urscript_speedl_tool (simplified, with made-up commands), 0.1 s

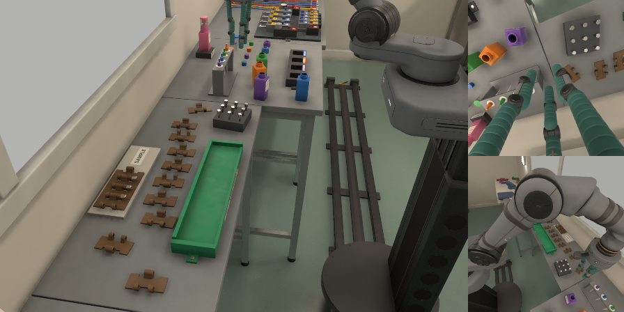R 20 484 1303, -2 100 1, 22 1 -98, 33. Base. Camera 721, 0 59 81, 100 0 0

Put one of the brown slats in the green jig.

speedl(in_tool([-0.242, 0.001, 0.173, 0.06, -0.03, -0.01]), a=5)
rq_move(189)
set_base([0.000, 0.000, 0.00])
